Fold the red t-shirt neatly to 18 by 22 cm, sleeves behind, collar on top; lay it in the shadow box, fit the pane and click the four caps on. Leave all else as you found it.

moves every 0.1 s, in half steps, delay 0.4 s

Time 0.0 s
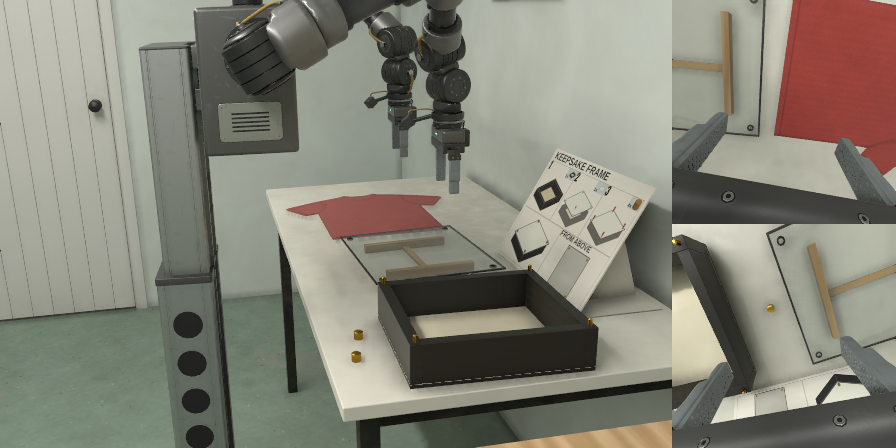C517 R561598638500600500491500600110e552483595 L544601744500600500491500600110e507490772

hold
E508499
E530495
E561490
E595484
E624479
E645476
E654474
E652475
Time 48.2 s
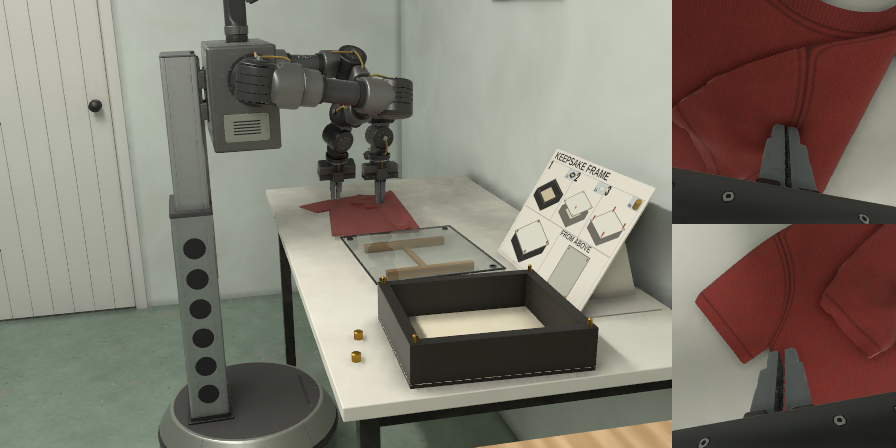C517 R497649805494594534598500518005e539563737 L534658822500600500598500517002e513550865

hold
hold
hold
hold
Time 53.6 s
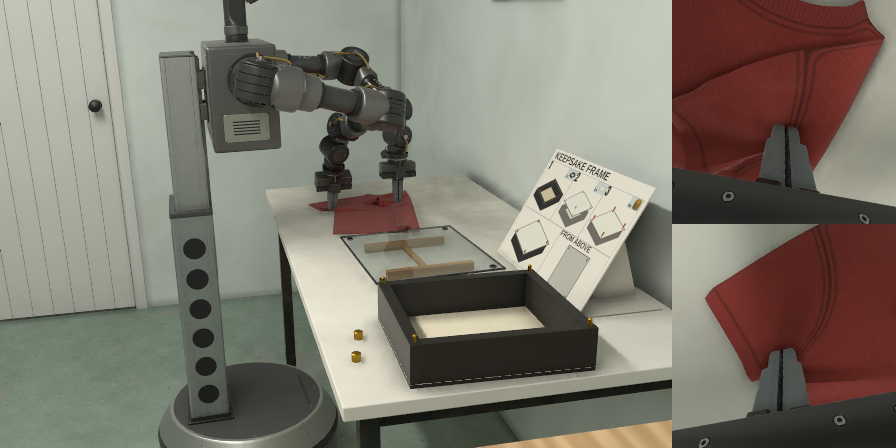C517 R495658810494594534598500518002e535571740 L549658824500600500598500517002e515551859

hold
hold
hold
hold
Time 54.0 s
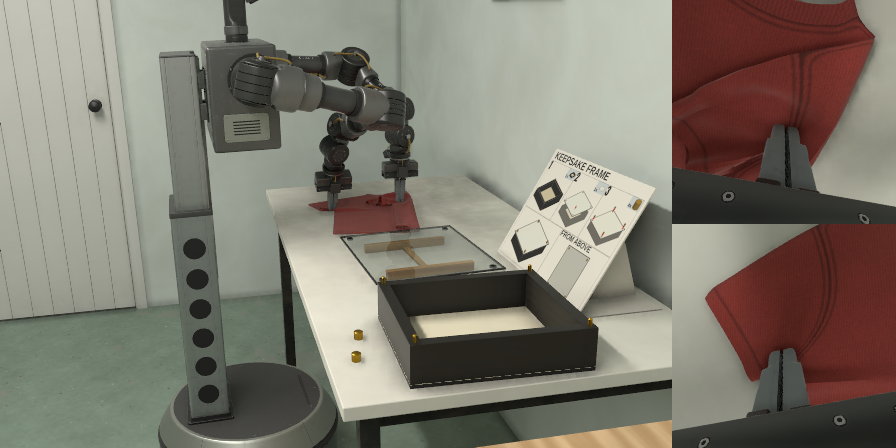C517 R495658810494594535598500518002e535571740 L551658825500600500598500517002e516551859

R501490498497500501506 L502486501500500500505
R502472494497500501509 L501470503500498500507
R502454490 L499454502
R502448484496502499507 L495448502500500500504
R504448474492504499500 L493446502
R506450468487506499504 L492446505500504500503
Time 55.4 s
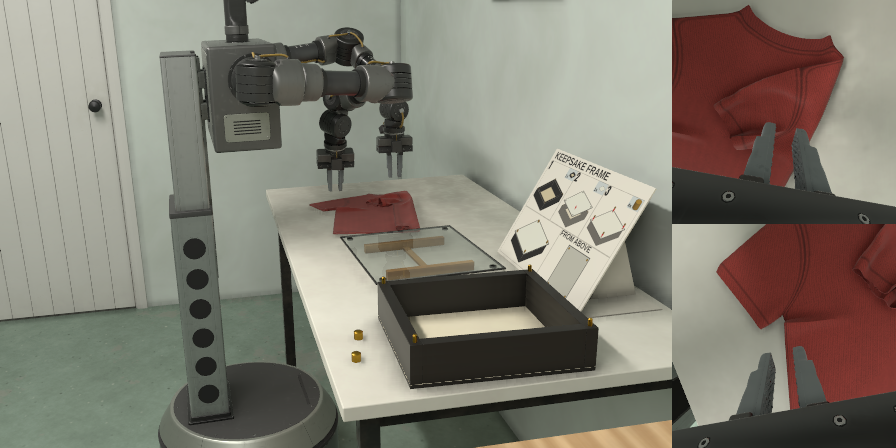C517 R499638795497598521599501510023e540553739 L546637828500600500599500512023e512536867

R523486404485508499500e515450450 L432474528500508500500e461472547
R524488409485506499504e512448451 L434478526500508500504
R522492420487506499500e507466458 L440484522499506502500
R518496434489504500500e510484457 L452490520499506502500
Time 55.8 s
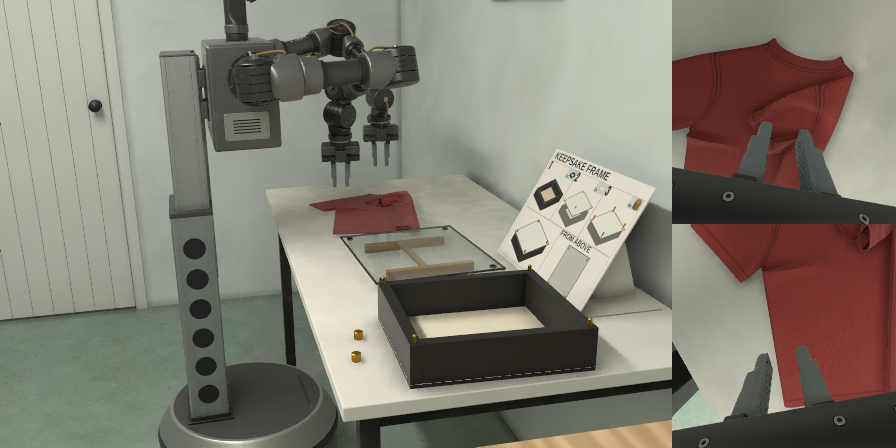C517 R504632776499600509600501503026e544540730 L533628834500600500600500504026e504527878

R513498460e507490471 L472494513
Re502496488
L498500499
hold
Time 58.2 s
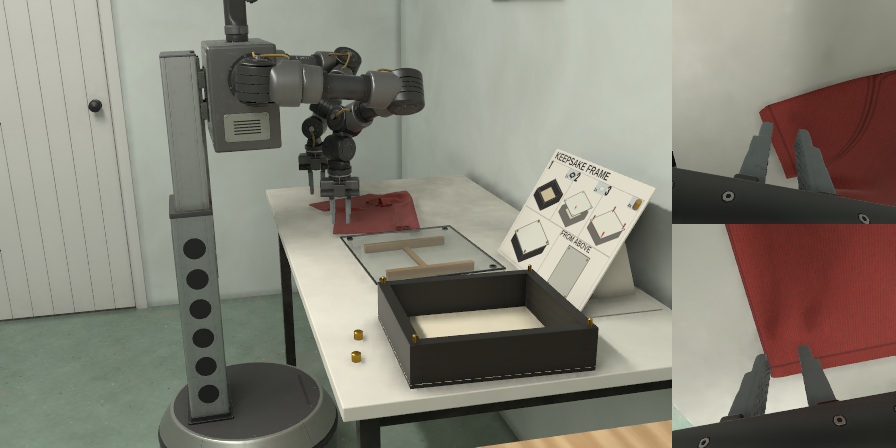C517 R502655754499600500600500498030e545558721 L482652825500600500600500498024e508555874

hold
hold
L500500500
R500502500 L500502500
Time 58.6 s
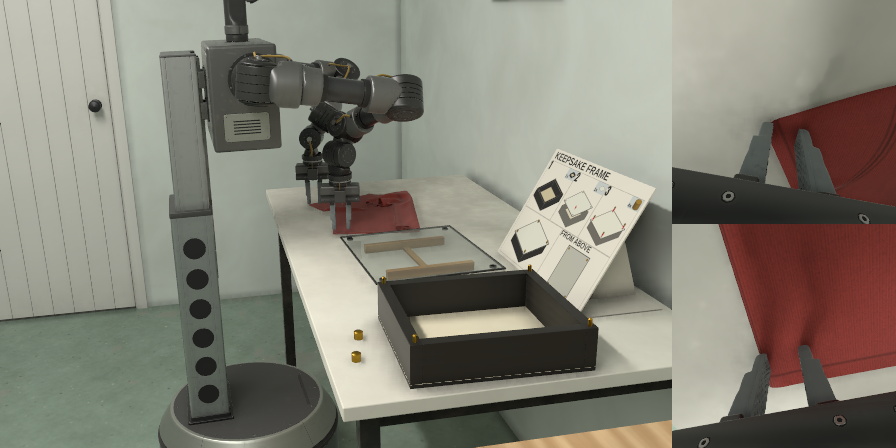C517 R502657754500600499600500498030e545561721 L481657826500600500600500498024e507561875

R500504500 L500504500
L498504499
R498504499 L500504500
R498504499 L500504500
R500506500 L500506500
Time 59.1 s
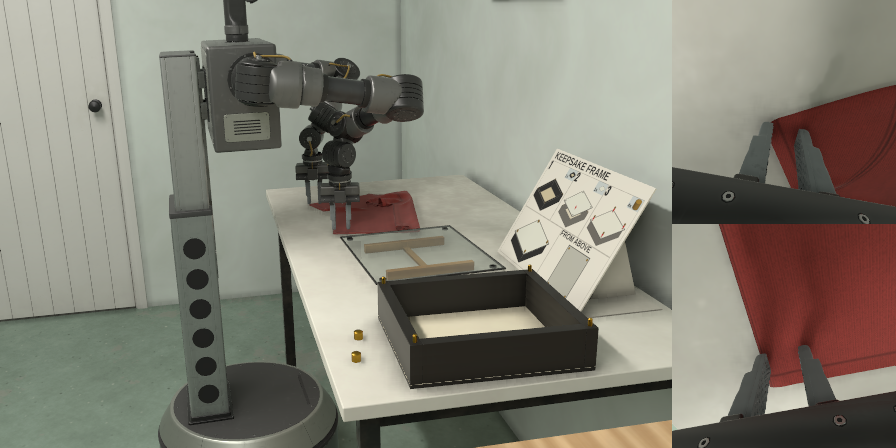C517 R502657754500600500600500498030e545561721 L481657825500600500600500498024e507561875

R500506500
R500506500 L500506500
hold
L500504500
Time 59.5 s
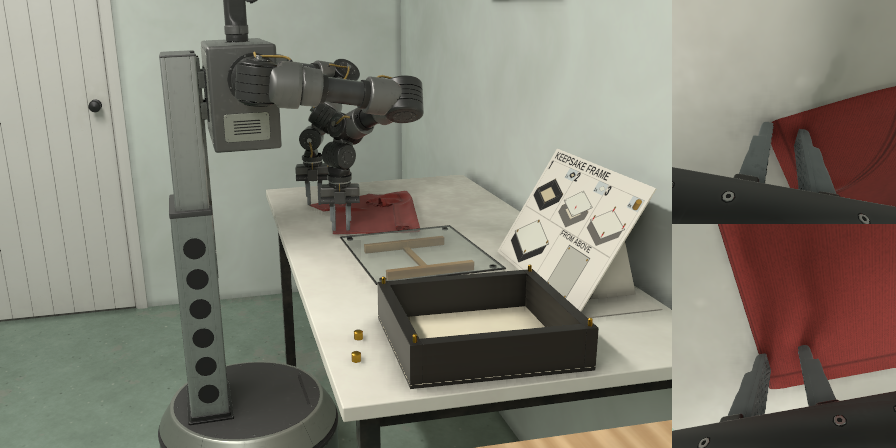C517 R502658754500600500600500498030e545561721 L481658825500600500600500498024e506562875

R502504501500500500495
R503504499
R504504500500500500490 L500504500500500500495
R504504500 L503504499
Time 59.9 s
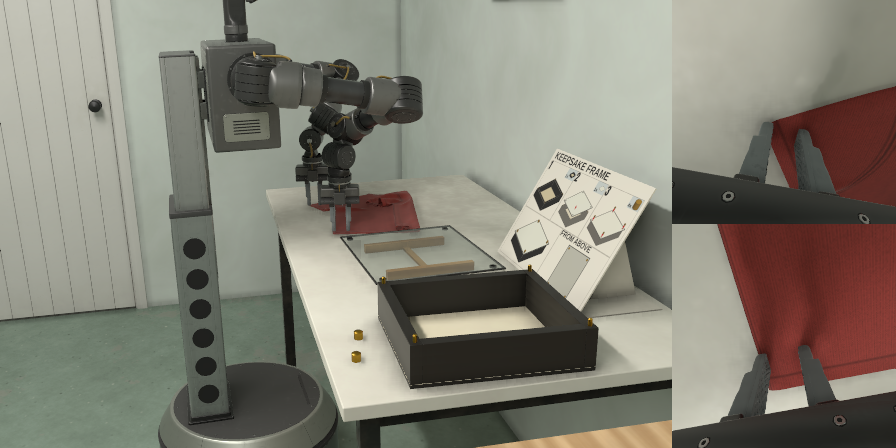C517 R502658754500600500600500498030e545562721 L481658825500600500600500498024e506562875

R506504500499500502497 L504504500500500500490
L506502500500500500490
R506504500500502500497 L506504500
R507504498 L506504500
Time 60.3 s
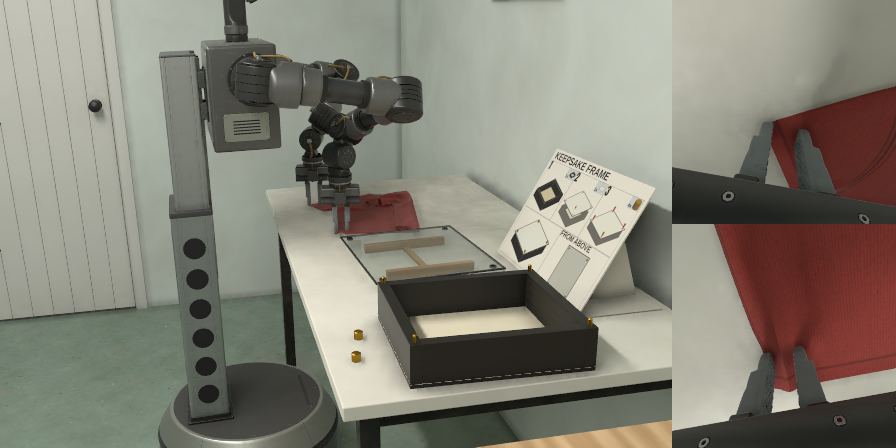C517 R502658754500600500600500498020e545562721 L481658825500600500600500498024e506562875

R507504498500500500496 L506504500500500500496
R507504498 L506504500
R506504500500500500497 L509504499
R508504501500500500500 L507504498502500501497
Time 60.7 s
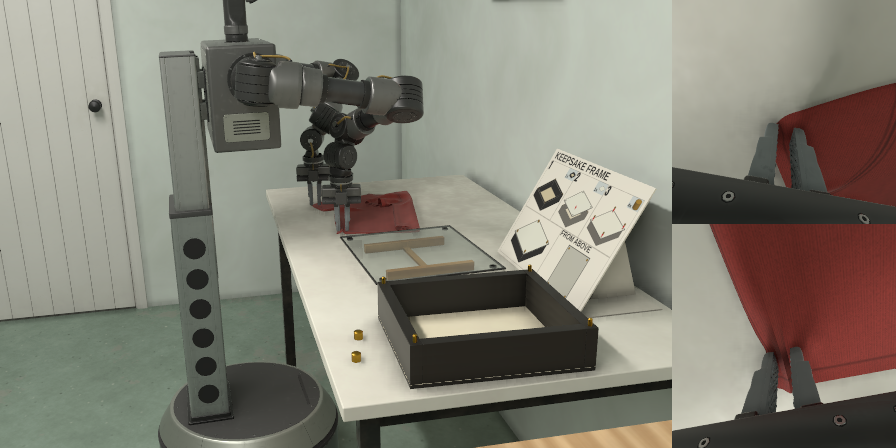C517 R503658754500600500600500497014e545561720 L481658825500600500600500498014e506562875

R506504500500500500497 L506504500
R509504499 L506504500500500500497
hold
hold
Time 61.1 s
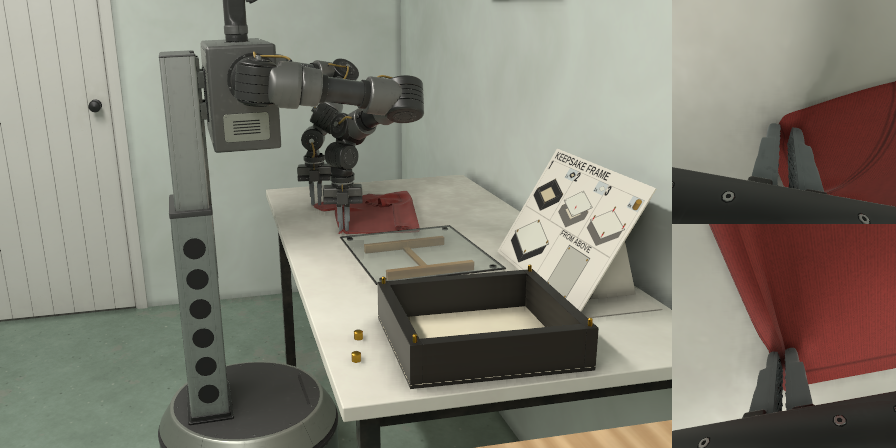C517 R504658754500600500600500497005e545561719 L482658825500600500600500498005e506562876

hold
hold
R502506501
hold
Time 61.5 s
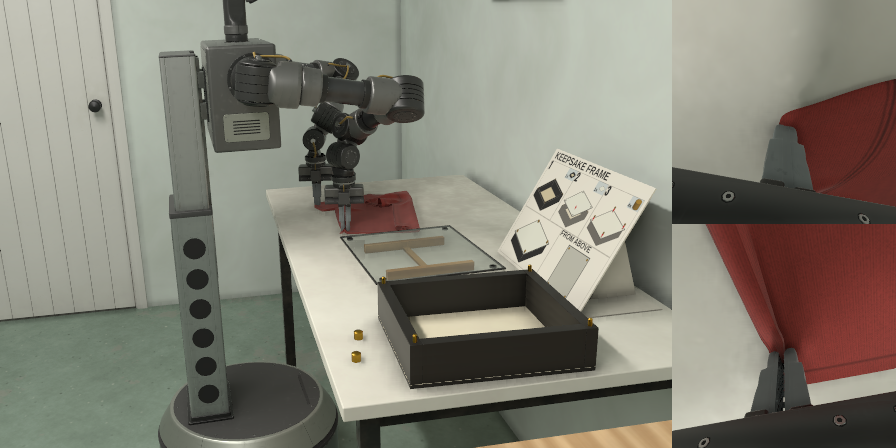C517 R505658754500600500600500497004e545561718 L483658825500600500600500498000e506561876

R502504501
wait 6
R502506501
L502506501
R502504501
hold
L502504501
hold
hold
hold
hold
R502506501
hold
R502504501
L502506501
hold
L502504501
hold
R502506501
hold
R502504501
hold
hold
hold
L502506501
hold
R502506501 L502504501
hold
hold
R502504501
hold
hold
hold
hold
R502506501
hold
R502504501
L502506501
hold
L502504501
R502506501
hold
hold
hold
hold
L502498501
L502492501500500500515
L502488501
L500488500500500500530
L498490499
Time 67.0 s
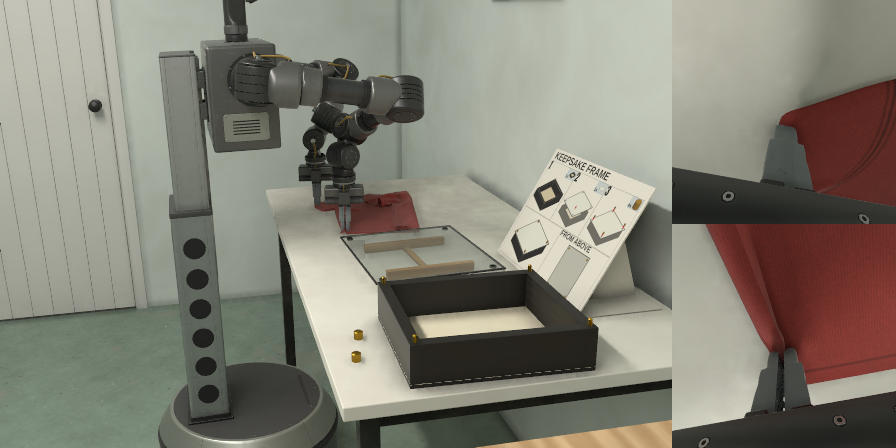C517 R505658754500600500600500497004e545561719 L483658825500600500600500498000e506561876

hold
hold
L500502500
hold
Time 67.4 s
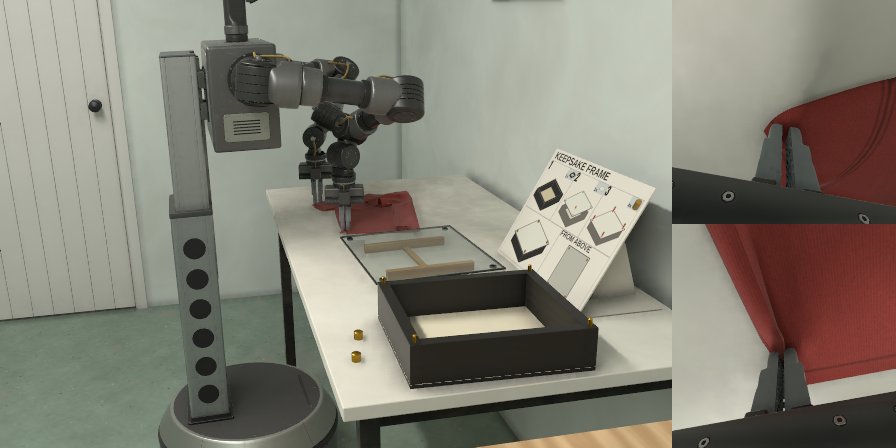C517 R505658754500600500600500497004e545561719 L483656825500600500600500498021e506559876

hold
hold
hold
hold
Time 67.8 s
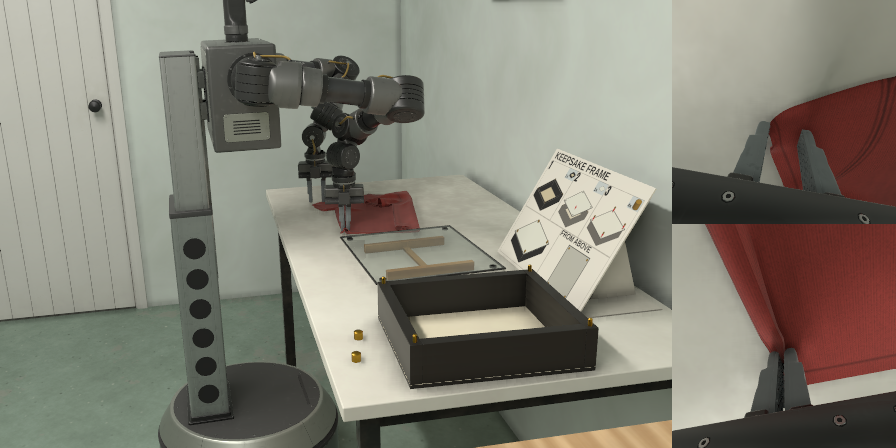C517 R505658754500600500600500497004e545561719 L483656825500600500600500498030e506559875

L496502499501500498503
L492506499500500496505
L490508498500500494500
L490508498500500494500
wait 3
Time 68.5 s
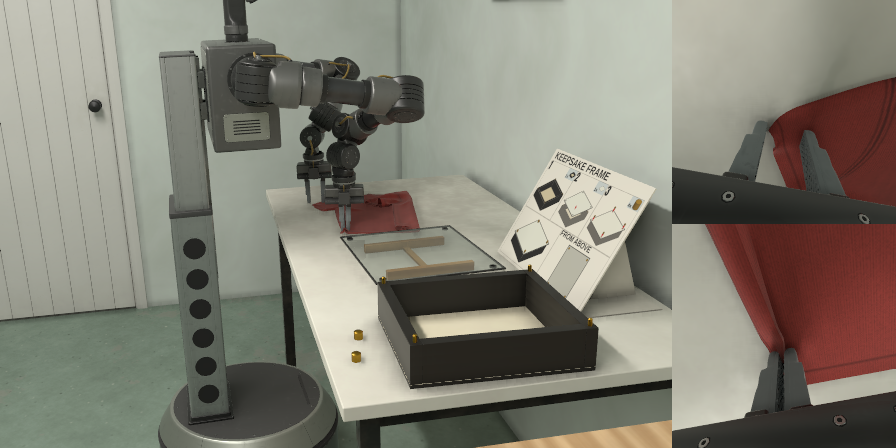C517 R505658754500600500600500497004e545561719 L482657825503600500600497498035e507561874

L499502502
L500504500
L500506500
L502506501
L502506501
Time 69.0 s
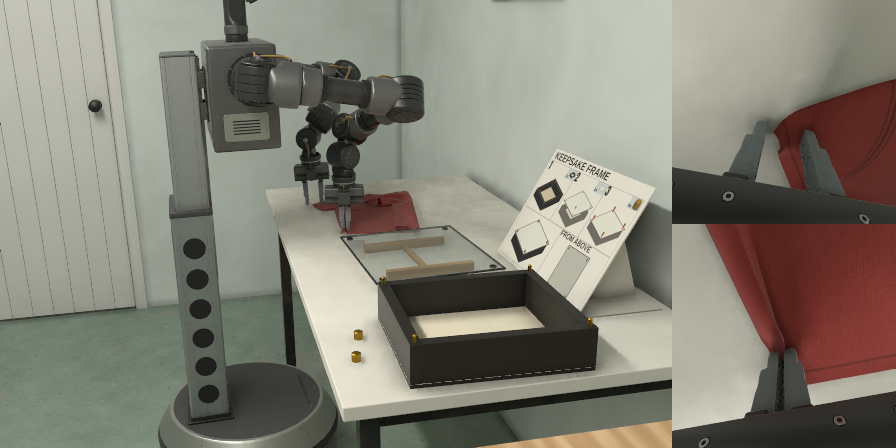C517 R505658754500600500600500497004e545561719 L481657825504600500600496498035e507563873

L502506501
L500506500501500498497
L503506499
L504506500500500500493
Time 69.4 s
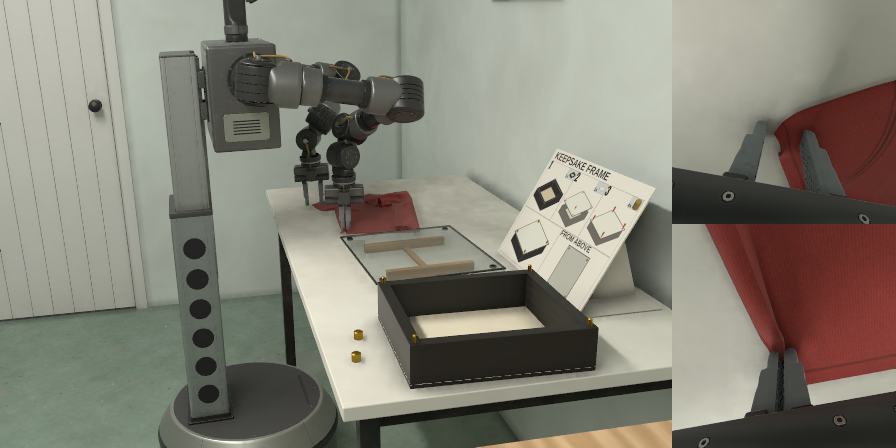C517 R505658754500600500600500497004e545561719 L481658825504600500600496497035e507563873

L506506500
L506506500500500500496
L506504500500500500500
L506504500499500502496
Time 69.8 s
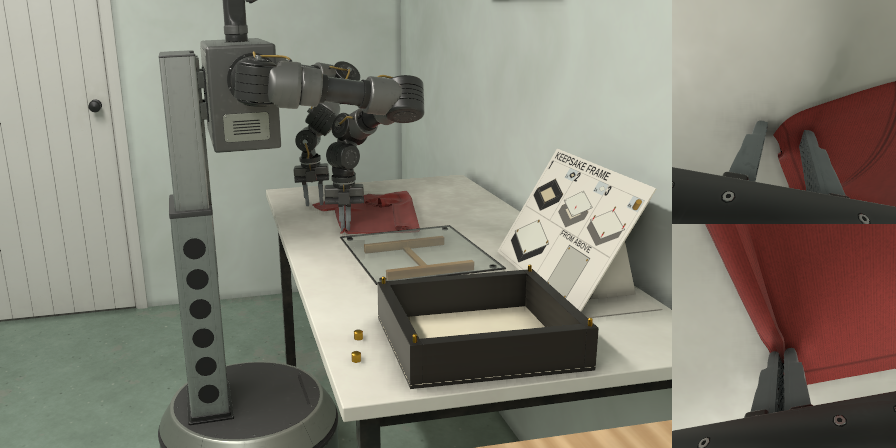C517 R505658754500600500600500497004e545561719 L481659825505600500600495497028e507564873

L506506500
L506506500500500500497
L506506500
L506504500500500500497
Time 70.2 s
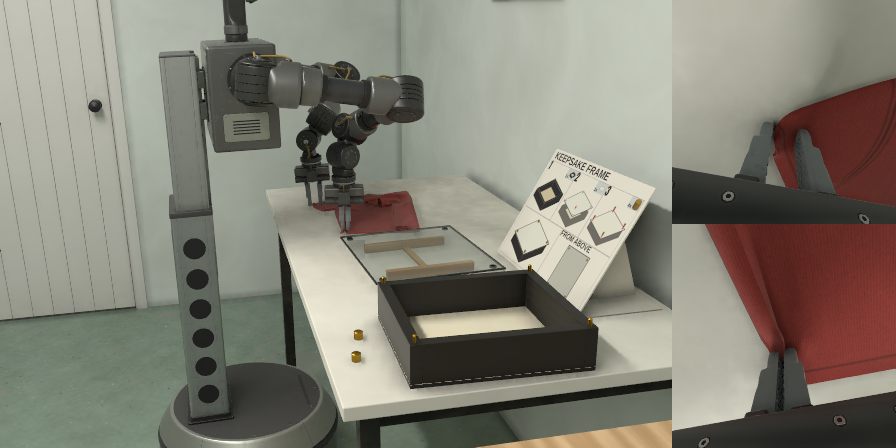C517 R505658754500600500600500497004e545561719 L482659825505600500600495497020e507564874

L506504500
L506506500499500502496
L506506500
L506504500500500500497
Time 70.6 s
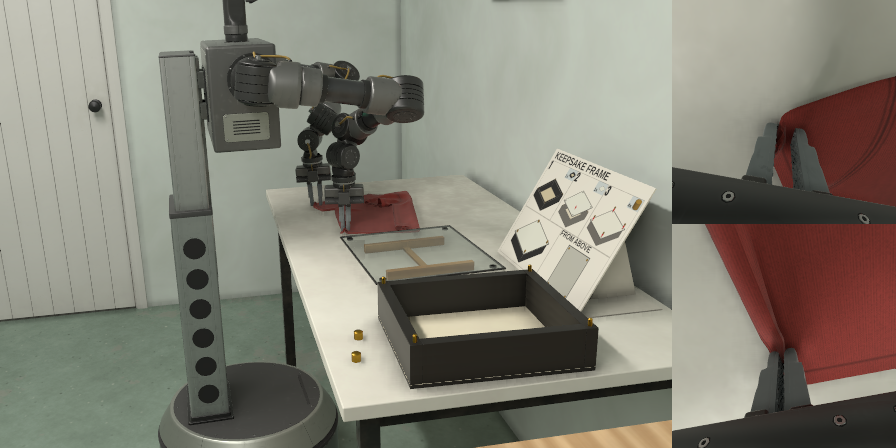C517 R505658754500600500600500497004e545561719 L482659825505600500600495497016e506563874

hold
L506506500
hold
L506506500
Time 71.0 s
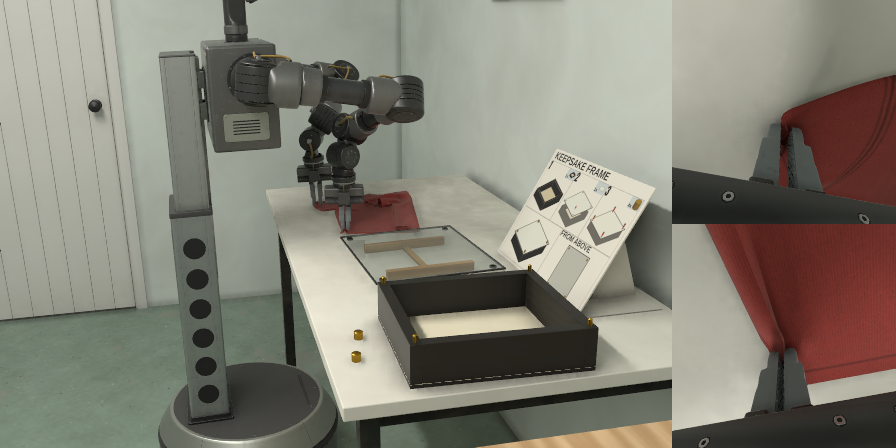C517 R505658754500600500600500497004e545561719 L483659825505600500600495497005e506563875

hold
hold
L504504501
hold
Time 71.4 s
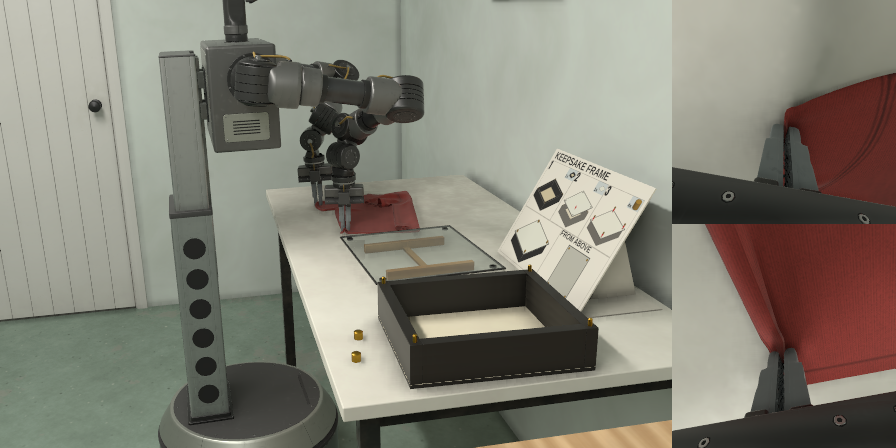C517 R505658754500600500600500497004e545561719 L484659825505600500600495497004e506563875

hold
L502506501
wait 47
L502504501
L502502501
L502500501
L502498501
L502498505
L500498511
L500498517
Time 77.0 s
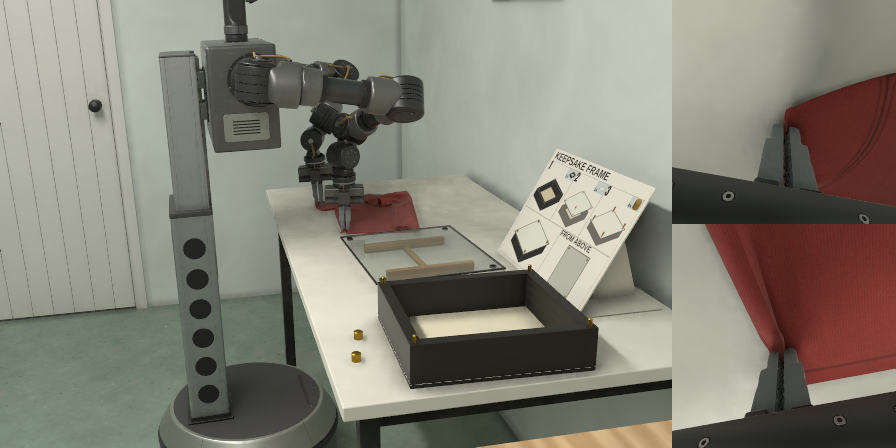C517 R505658754500600500600500497004e545561719 L484658825505600500600495497004e506563875

L499498519
L500498517
L499498515
hold
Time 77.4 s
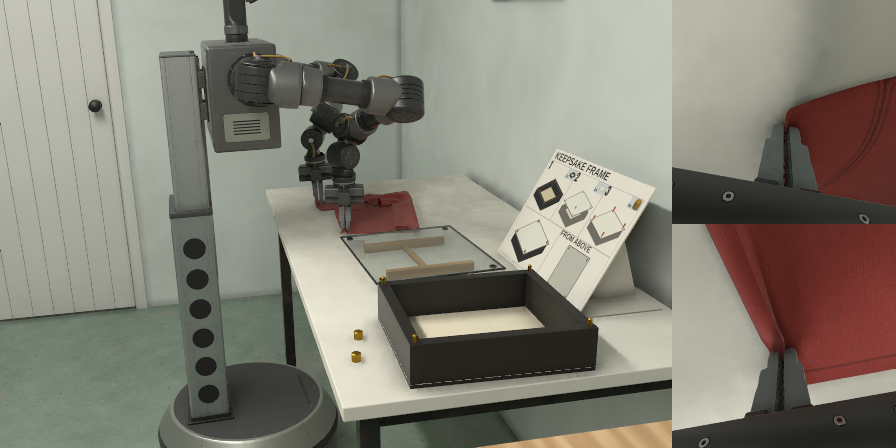C517 R505658754500600500600500497004e545561719 L484658827505600500600495497004e505562877

L500500504
hold
hold
hold
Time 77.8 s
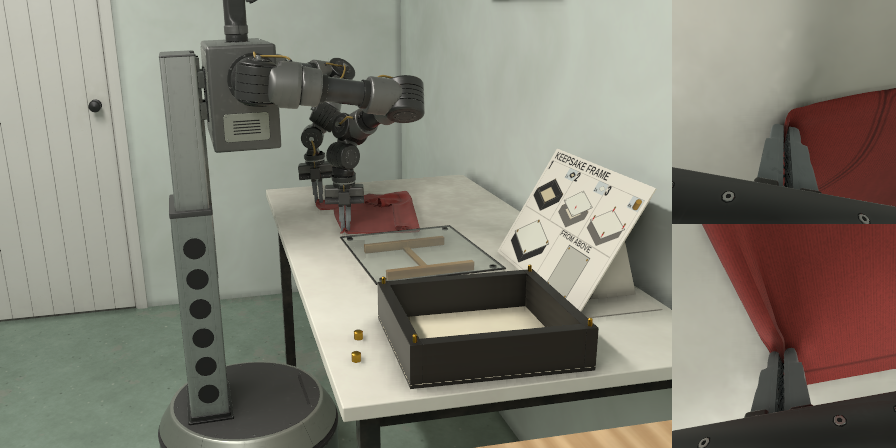C517 R505658754500600500600500497004e545561719 L484658829505600500600495497004e503561881

R503500499 L502490501
R503496499 L502478501
R504490500499500502500 L504466500501500503500
R502486501 L505462498
R504482500500500504500 L509460499501500503500
R504482500500500504500 L511458500500500504500
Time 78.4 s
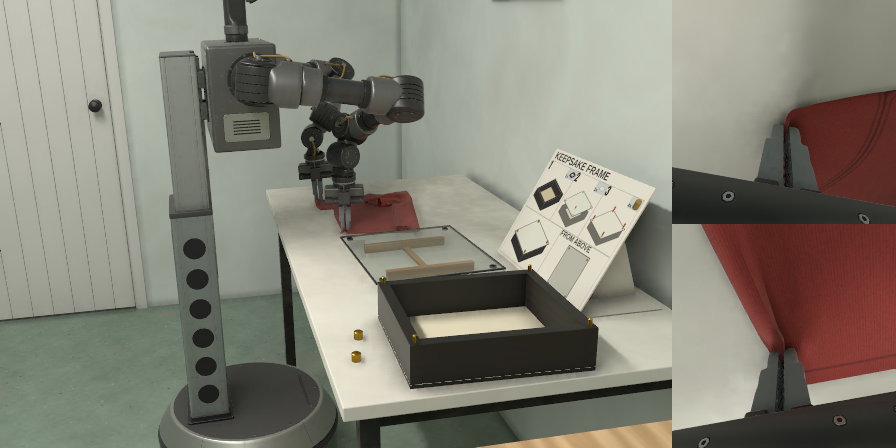C517 R505658754500600500600500497004e546561718 L484656830505600500600495497004e503559881

R511480500500500506500 L517456500
R510480502500500506500 L522454498500500506500
R515480499501500509500 L527454497499500508500
R515480499501500509500 L531454497501498509500
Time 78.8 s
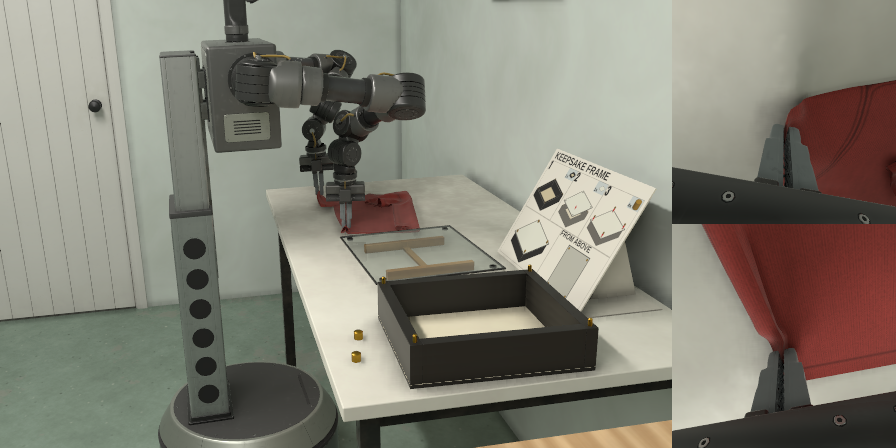C517 R506656754499600499600501497004e546559718 L485650830504600500600496497004e504554880

R518482498500500511500 L537456499501498509500e495440502
R518482498499500513500 L544458497500500511500
R522484500501500515500 L550460498499500513500
R523484500501500515500 L553464496499500513500
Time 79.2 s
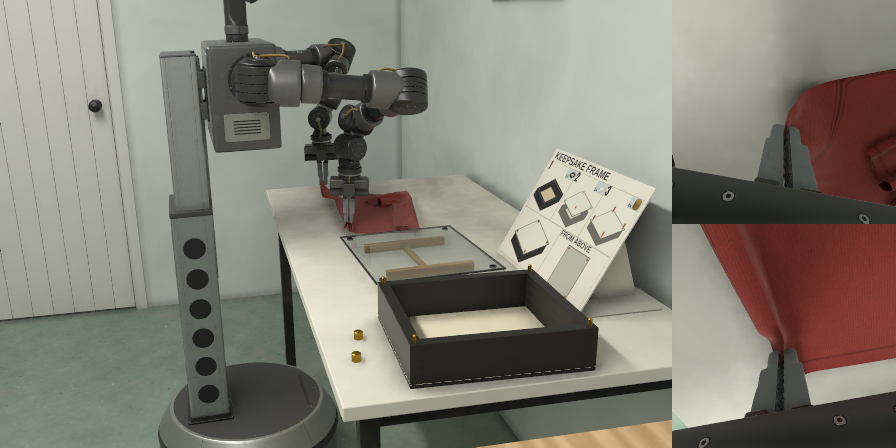C517 R508652754495600500600505497004e547555714 L489641829500600500600500497004e504543881

R523486500500500517500 L556470498501500513500
R524488498500500517500 L559476497501500515500
R522492498501500520500 L563482496501500515500
R522494498501500520500 L565486497500500517500
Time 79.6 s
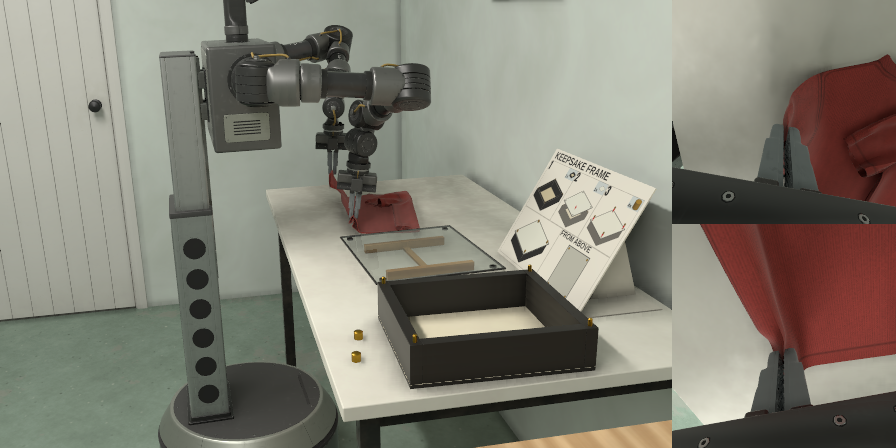C517 R512648754485599500599515497004e548551706 L499632829492600500600508498004e503531881

R522496500501500520500 L565494497501500515500
R519500501500500517500 L565502497501500515500
R517502500500500517500 L565510497501500515500e531506447
R515506499500500517500 L561514497501500515500
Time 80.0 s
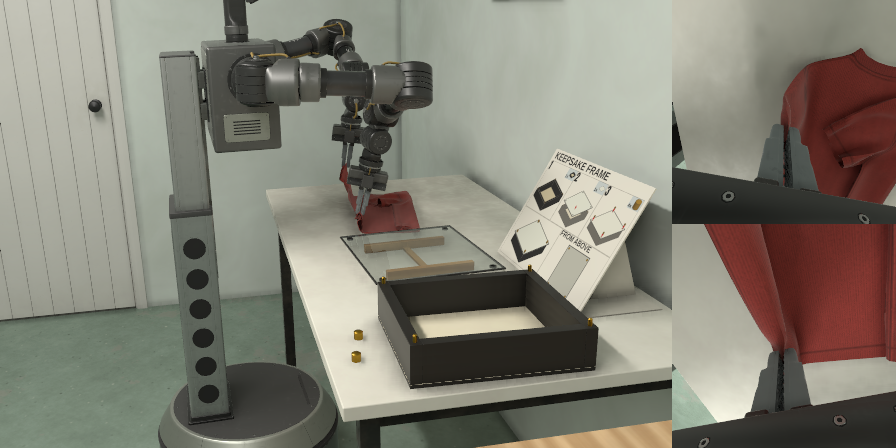C517 R516646754475597500597525497004e549550702 L509628828483599500599517498004e504529878

R513506499502500518500 L559520497499500513500
R511508500503500516500 L555526497499500513500
R511510500501500515500 L550532498502500511500
R508514501499500513500 L546534498502500511500
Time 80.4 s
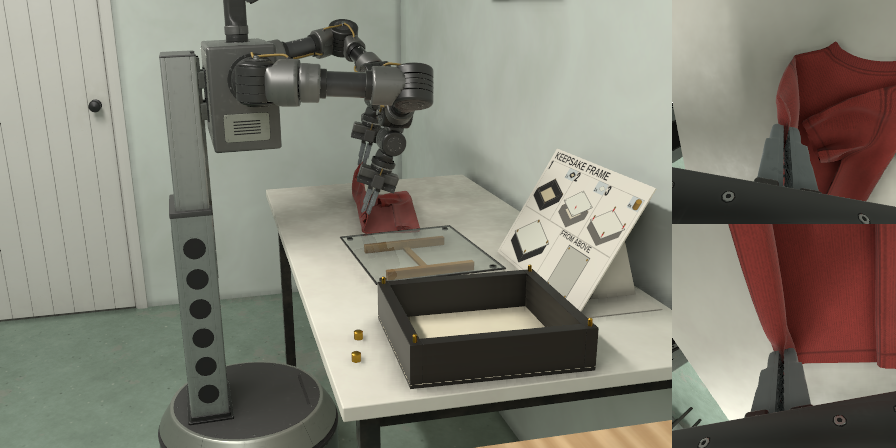C517 R520646754464593500593536497004e549551700 L521628828472596501596528498004e509529870

R506516500499500513500 L541536498501500509500
R504516500500500511500 L537540499501500509500
R504516500501500509500 L530542499500500506500
R503516499500500506500 L524542498500500506500
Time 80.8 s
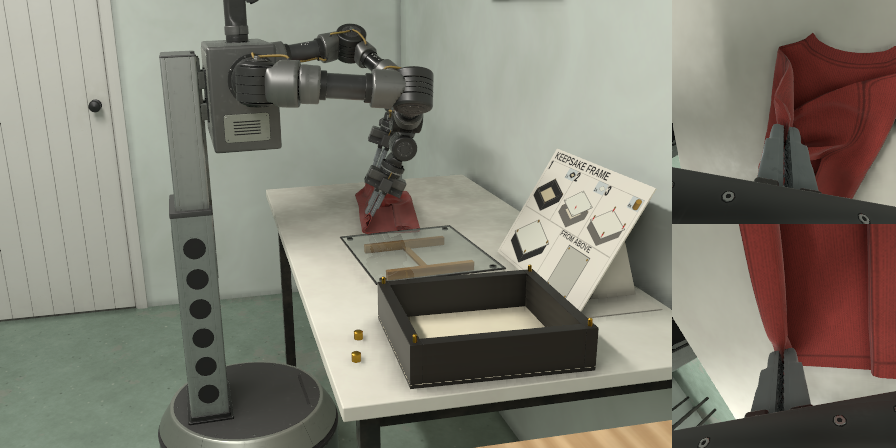C517 R523648754453588501588547498004e548554700 L533633827463593501593537498004e516535855

R501516498500500506500 L520540499500500504500
R500514500 L515538499
R500514500500500504500 L511536500501500503500
R500512500 L506536500
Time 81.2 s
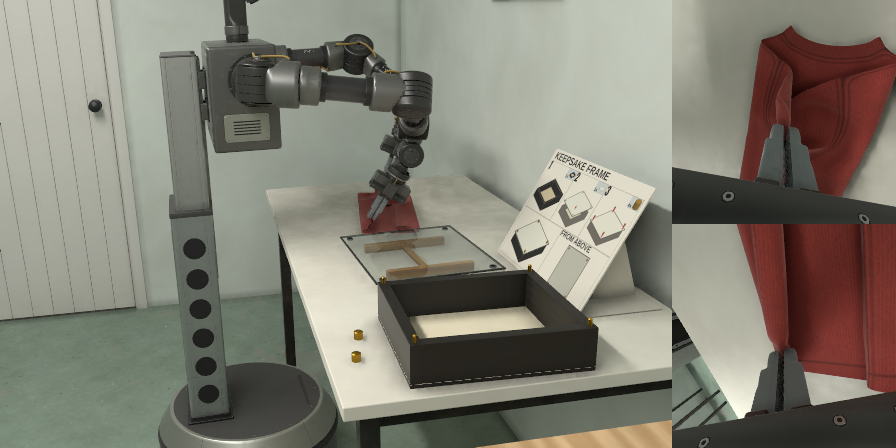C517 R524650754447585501585553498004e548557702 L540640827458591501591542498004e519542846

R500512500 L504532500
R500510500 L502528501
L500518500
R500502500
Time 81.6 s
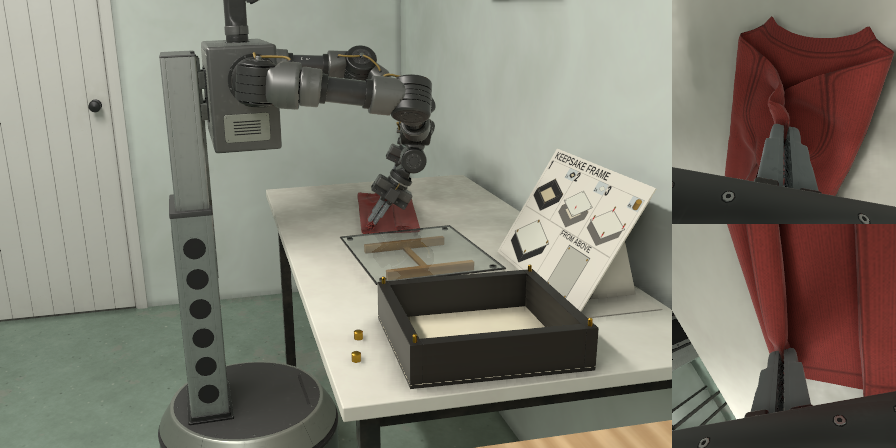C517 R524654753444583501583556498003e548560704 L543648827455589501589545498004e521552835

hold
L500500500
hold
R500500500499500502500
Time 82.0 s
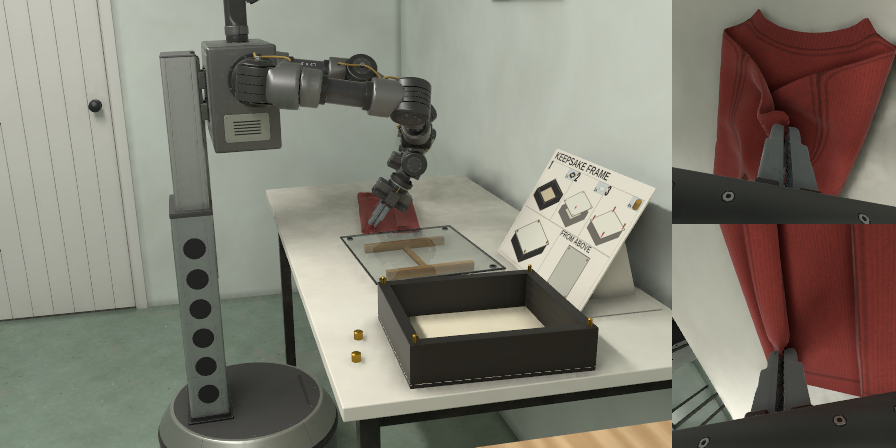C517 R524655753444583501583556498003e548560704 L543653827455589501589545498004e521556834

hold
hold
hold
R496500500
R491500501
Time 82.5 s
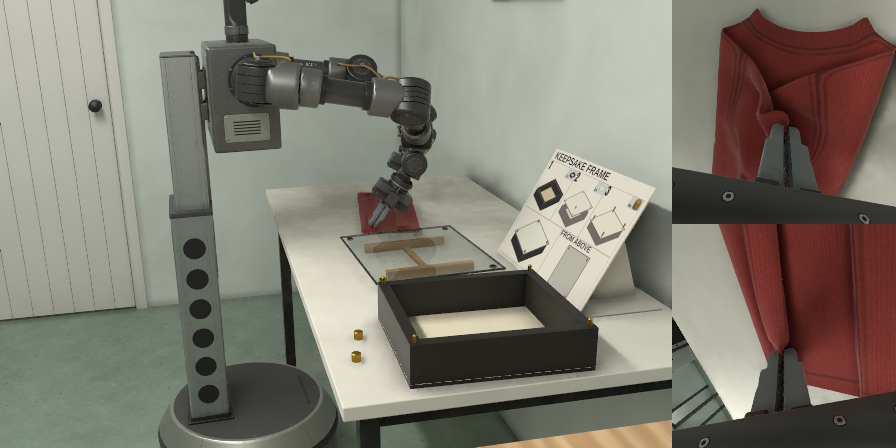C517 R524655753443582501582557498003e548561704 L543653827455589501589545498004e521556834

R487500501
R487500499500500500510 L500500500500500500508
R491500501500500500509 L500498500
R496498500500500500521 L500498500500500500516
R500496500 L500496500
